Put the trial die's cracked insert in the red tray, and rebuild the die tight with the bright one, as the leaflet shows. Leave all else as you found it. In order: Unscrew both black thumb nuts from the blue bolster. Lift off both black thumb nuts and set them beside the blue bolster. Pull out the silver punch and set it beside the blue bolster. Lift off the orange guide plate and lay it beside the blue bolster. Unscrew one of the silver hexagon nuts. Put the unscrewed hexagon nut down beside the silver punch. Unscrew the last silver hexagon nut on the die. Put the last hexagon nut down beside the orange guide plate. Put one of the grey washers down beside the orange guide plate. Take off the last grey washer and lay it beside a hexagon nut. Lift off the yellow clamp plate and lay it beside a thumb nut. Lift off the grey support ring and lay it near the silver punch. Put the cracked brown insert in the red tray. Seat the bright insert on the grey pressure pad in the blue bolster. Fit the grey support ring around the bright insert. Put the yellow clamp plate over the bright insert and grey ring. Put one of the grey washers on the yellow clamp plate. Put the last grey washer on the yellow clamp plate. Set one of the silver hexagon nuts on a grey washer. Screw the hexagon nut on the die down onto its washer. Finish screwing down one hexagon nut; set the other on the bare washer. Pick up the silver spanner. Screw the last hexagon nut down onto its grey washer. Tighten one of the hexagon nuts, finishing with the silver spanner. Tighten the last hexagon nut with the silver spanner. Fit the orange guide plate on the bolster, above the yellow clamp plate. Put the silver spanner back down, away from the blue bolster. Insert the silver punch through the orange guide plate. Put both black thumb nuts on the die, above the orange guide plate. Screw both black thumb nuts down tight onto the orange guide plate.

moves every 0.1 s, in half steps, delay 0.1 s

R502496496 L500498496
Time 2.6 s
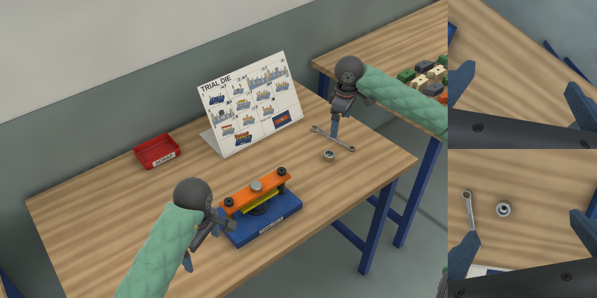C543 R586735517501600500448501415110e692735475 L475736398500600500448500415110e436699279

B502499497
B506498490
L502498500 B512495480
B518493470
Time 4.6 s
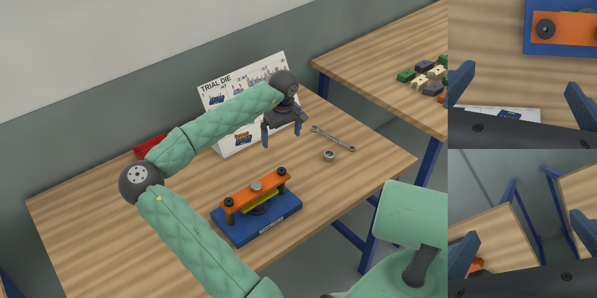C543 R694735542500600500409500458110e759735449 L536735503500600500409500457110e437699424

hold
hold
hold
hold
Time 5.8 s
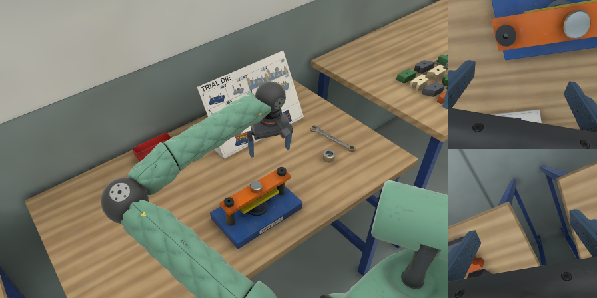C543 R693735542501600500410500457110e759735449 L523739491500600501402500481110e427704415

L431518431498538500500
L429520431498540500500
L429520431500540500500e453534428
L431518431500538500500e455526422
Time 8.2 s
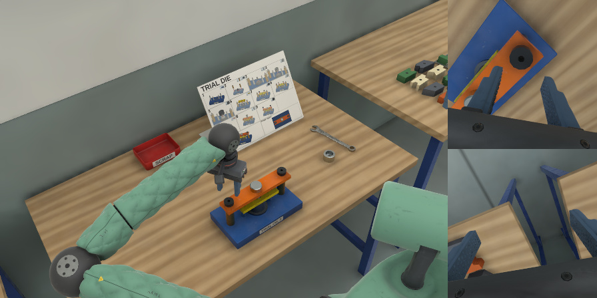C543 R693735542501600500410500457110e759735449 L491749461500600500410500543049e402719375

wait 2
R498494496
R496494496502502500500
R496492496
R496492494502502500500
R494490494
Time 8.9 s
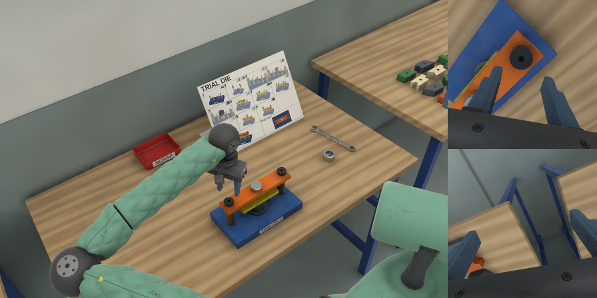C543 R693734542500600501409501458110e759735449 L491749461500600500410500543049e402719375

R494490494502502500500
R492490494502504500500
R492490492502504500500
R492488492502504500500
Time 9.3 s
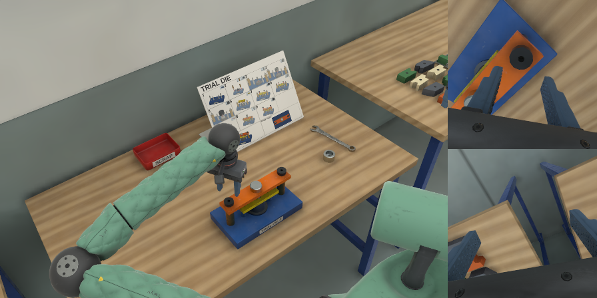C543 R691733541500600502408501461110e759735449 L491749461500600500410500543049e402719375

R490488492502504500500
R488486491502506500500
R488486489504506502500
R488486489504506502500
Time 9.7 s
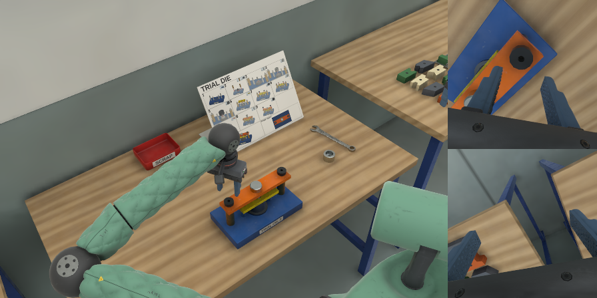C543 R689731540500600504407502464110e759734449 L491749461500600500410500543049e402719375

R490486490504506500500
R488484489504506500500
R487482487504506500500
R487482487504506500500
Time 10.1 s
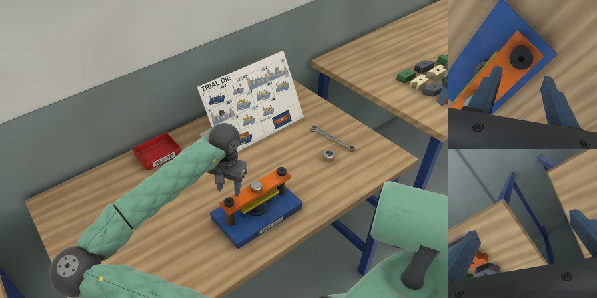C543 R687728538500600506405502469110e759734449 L491749461500600500410500543049e402719375

R487482487504508502500
R487482487506508502500
R485480485506508502500
R485480483504508502500
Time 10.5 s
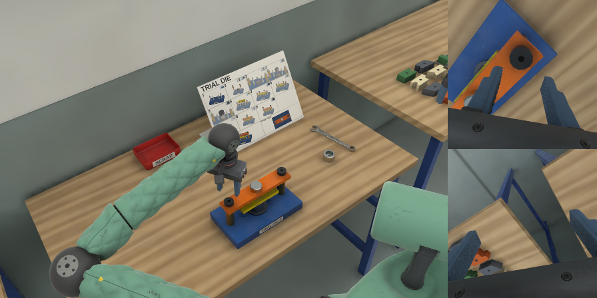C543 R684725536499599510403502474110e759733449 L491749461500600500410500543049e402719375

R485482483504508500500
R485482483506510500500
R485480483506510502500e500488502
R485478483506510502500
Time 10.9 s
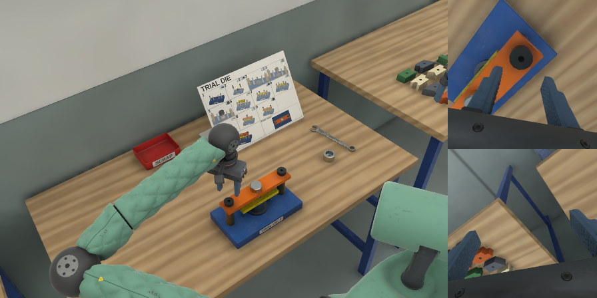C543 R681722533499599514402502481110e759732449 L491749461500600500410500543049e402719375

R485480481506510502500e498486500
R485480479506510504500e498490500
R485480479506510504500e498490500
R485480481506510502500e500486502
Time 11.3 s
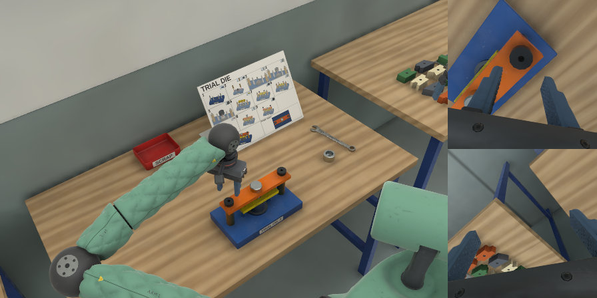C543 R678718529498598519401500489110e759732449 L491749461500600500410500543049e402719375

R483480479506510502500e498486500
R483480477506510504500e498490500
R485480477506510504500e498490500
R485480479506510504500e498488500
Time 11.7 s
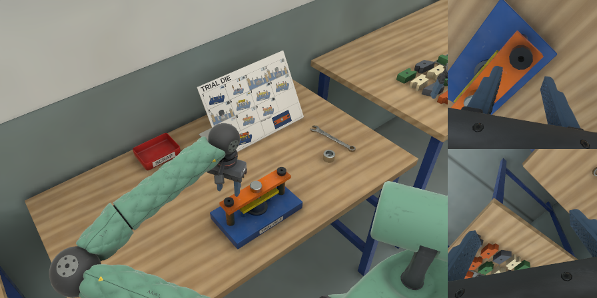C543 R674715525498597523400498497110e759731449 L491749461500600500410500543049e402719375

R483480477506512504500e498486502
R483482477506512504500e498488502
R485480477506510504500e500490502
R485480477506510504500e500490500
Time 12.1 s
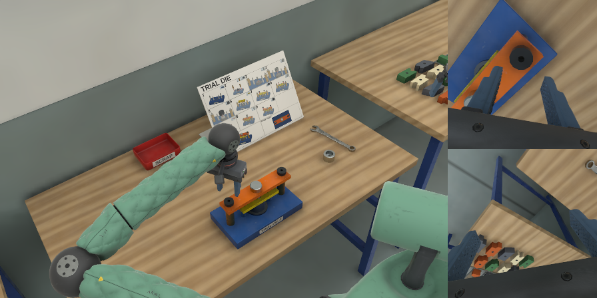C543 R671711521497596528400495505110e759730448 L491749461500600500410500543049e402719375

R485482475506512504500e500490502
R485484475506512504500e500492500
R483486477506510506500e500494500
R481488481504508506500e500490500
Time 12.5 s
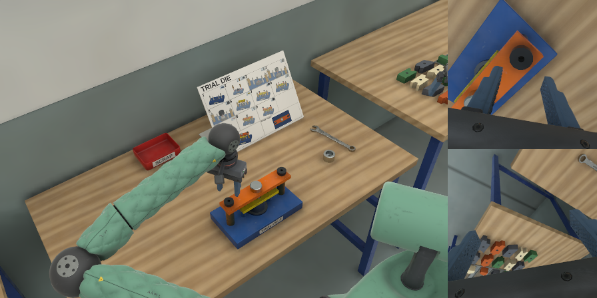C543 R668708517496594533401491513110e759729448 L491749461500600500410500543049e402719375

R477496485502508508500e498488502
R468500491502504508500e498484500
R458506496500500510500e498468498
R446512502496496510500e507414468
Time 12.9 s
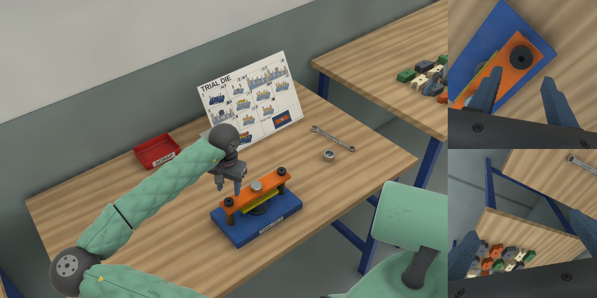C543 R662708514492594534403486518110e759728448 L491749461500600500410500543049e402719375

R428520507493492512500
R403532512489488514500
R387534515487484515500
R389528511487482511500
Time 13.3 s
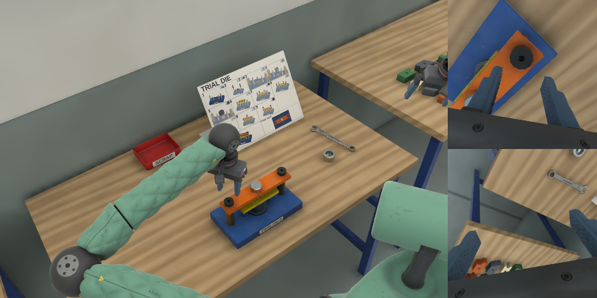C543 R647713517484595528403480512110e759709443 L491749461500600500410500543049e402719375

R391526509488482509500
R390524505490482508500
R388520499490480506500
R388514491492480504500 L500496496
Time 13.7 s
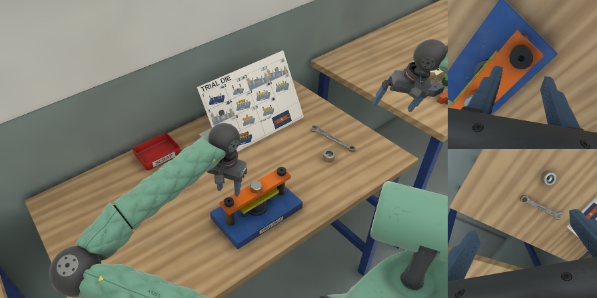C543 R623719519476596517403475502110e748680445 L491749461500600500410500543049e402719375

R389512485492482502500
R393510481492484500500
R399510480494484500500
R401510476494484498500
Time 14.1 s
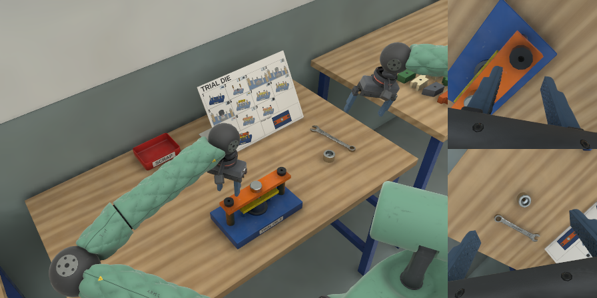C543 R600722517475597508403476491110e730662455 L491749461500600500410500543049e402719375

R405510472494486498500
R411508470496488496500
R415510468496488494500
R423508471496488494500
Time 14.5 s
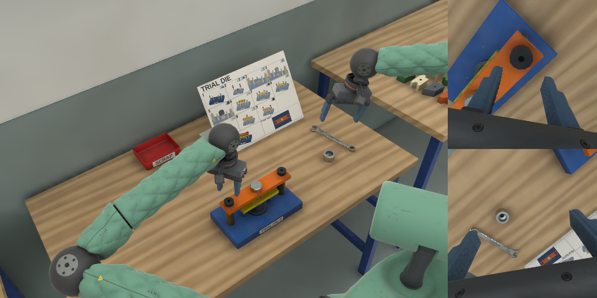C543 R580725511478598502404479482110e711650463 L491749461500600500410500543049e402719375

R429508471496490494500
R437510471498492494500
R445510472500492494500
R449508472500492494500
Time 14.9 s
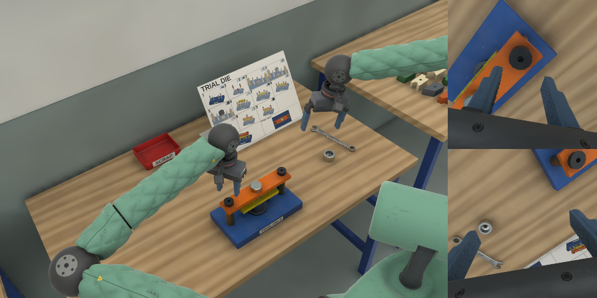C543 R565728505484599498404484476110e693642468 L491749461500600500410500543049e402719375

R451508474500494492500
R457510478500496492500
R461510478500496492500
R467508479500496494500e452516536
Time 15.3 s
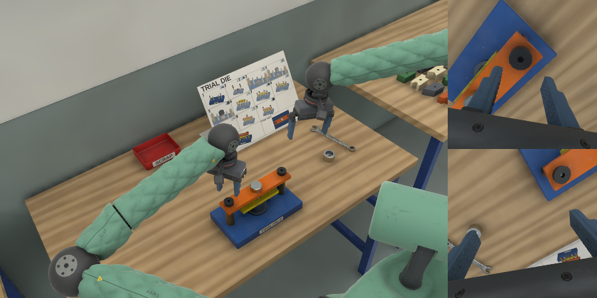C543 R554730500490599498405490472110e679637470 L491749461500600500410500543049e402719375

R473508481500498494500
R477508487500498494500
R479506487502498494500
R483506487502498496500
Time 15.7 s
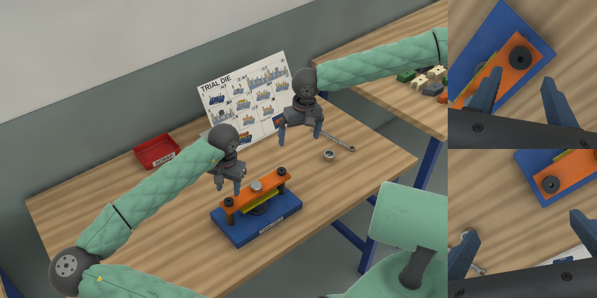C543 R547732497495600498405495470110e671639475 L491749461500600500410500543049e402719375

R484504489502498496500e476532539
R488504491502500496500e476532537
R490504492500500496500e479530533
R492502492500500498500e481524527
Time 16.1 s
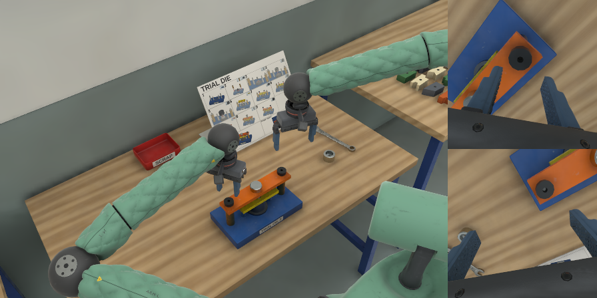C543 R544734495499600500405499469110e667644481 L491749461500600500410500543049e402719375

R494502494500500498500e483522523
R498500496
R500500496
hold
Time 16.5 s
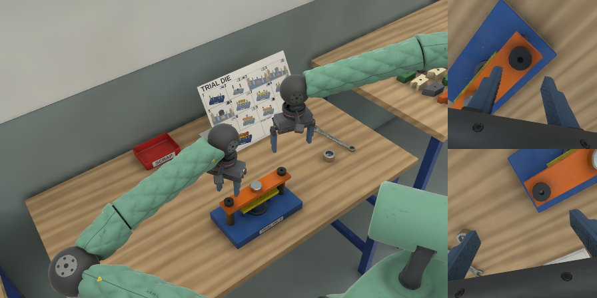C543 R542735494500600500405500469110e665648485 L491749461500600500410500543049e402719375

hold
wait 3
R506496500
R510494502
R510494502
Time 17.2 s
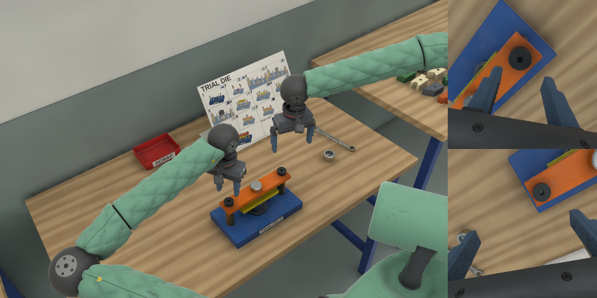C543 R543735494500600500405500469110e666648485 L491749461500600500410500543049e402719375

hold
hold
hold
R494508494502536500500e488544540
R487520487502572500500e482560553
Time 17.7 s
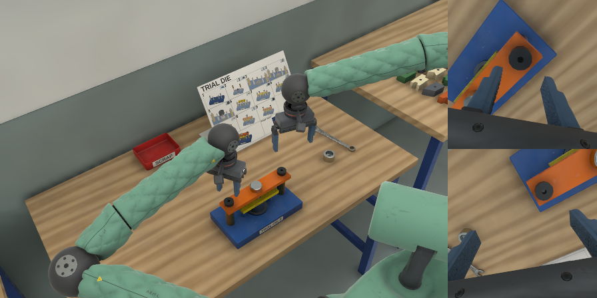C543 R543734494500600500405500469110e667648485 L491749461500600500410500543049e402719375

R483530487500590500500e474554547
R481528485500594500500e472550543
R481526481500596502500e474556543
R483524483500592502460e476560543
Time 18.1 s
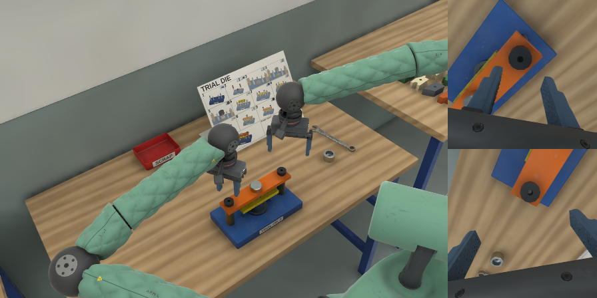C543 R539740492501600500405501531110e663659494 L491749461500600500410500543049e402719375

R485524485500584502460e476560541
R487522487500576502460e476560539
R492512492500546500460e483540525
R500502496500516500464e489520512
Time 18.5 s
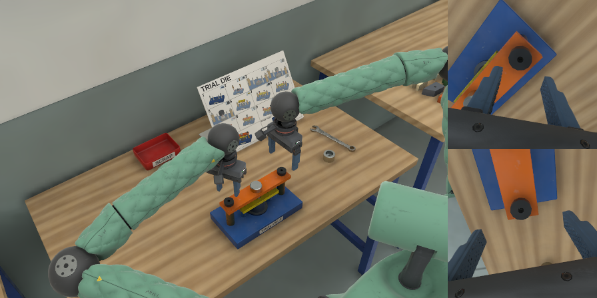C543 R535746489500600500443500582084e660670502 L491749461500600500410500543049e402719375

hold
hold
hold
hold
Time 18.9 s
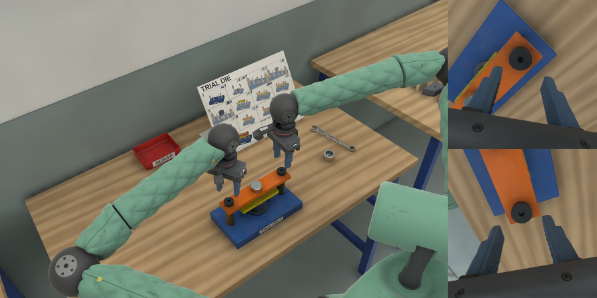C543 R535746488500600501449500586048e659671502 L491749460500600500410500543049e402719375

hold
R502498498
R500498496e490516510
R498498494e487522513
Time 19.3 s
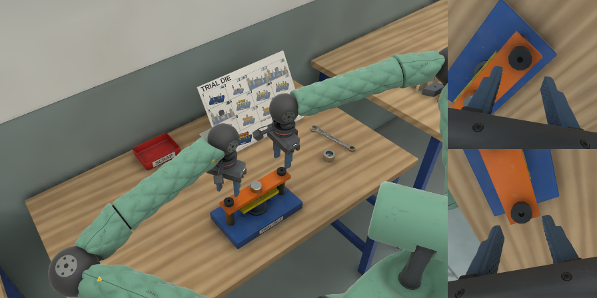C543 R535747488500600500449500586048e659671502 L491749461500600500410500543049e402719375

R498500496e489520514
hold
hold
hold
R504514498 L501504484
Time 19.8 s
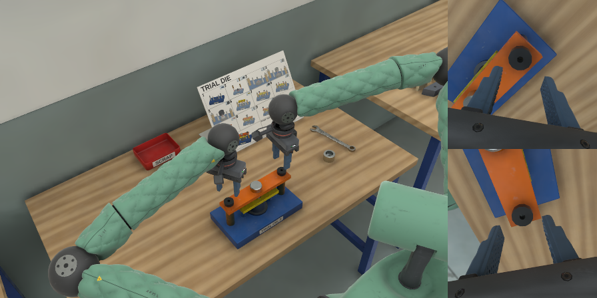C543 R534747488500600500449500586048e658674504 L491749461500600500410500543049e402719375

R504532498 L499514472502498500500
R504542498e489530516 L499528478
R502542500e489534518 L500538492500498500500
R502536502e489530516 L502536498
